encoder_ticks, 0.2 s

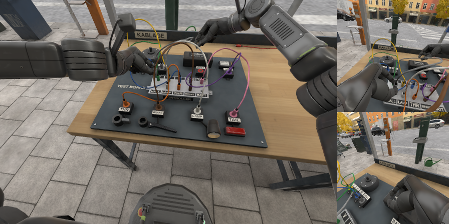R joints 98 18 -74 43 112 -57 13, 714 -37 130, -20 64 -74, 95 30 1, 2, tips 15 35 124, 16 60 126, 6 44 74, -10 40 66, -21 39 59. L joints 127 54 -111 131 51 -58 131, 509 114 140, 30 -59 -75, -91 -41 -4, 1, tips 14 -35 124, 16 -58 126, 7 -44 65, -10 -42 58, -22 -41 53. Torso joints 188. Base. Camera 150 11 419, 56 9 -82, 12 -99 -2
3162,2252,1204,2534,3319,1403,2194,2,15,35,124,16,60,126,6,44,74,-10,40,66,-21,39,59,3495,2663,791,3534,2624,1388,3534,1,14,-35,124,16,-58,126,7,-44,65,-10,-42,58,-22,-41,53,188,0,0,2048

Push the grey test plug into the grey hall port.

3160,2251,1205,2532,3320,1404,2191,2,15,35,125,15,60,126,5,44,74,-10,40,66,-21,39,59,3440,2660,766,3545,2531,1395,3582,0,15,-43,122,17,-51,124,7,-44,65,-10,-42,57,-21,-41,53,189,0,0,2048
